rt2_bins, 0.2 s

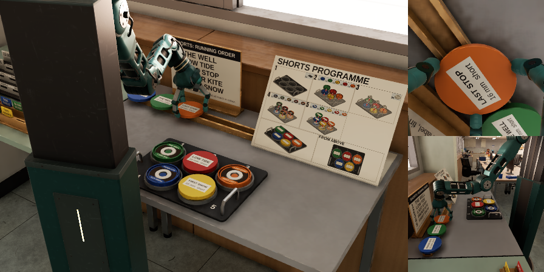R 561 -47 37, 0 0 -100, -11 99 0, 99, tips 0 -59 153, 50 29 152, -49 28 152. Base. Camera -1024 -560 954, 81 24 -53, 26 -96 -2

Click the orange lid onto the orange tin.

0 128 128 139 128 128 128 111 128 128 128 128 127 128 128 128 128 128 128 128
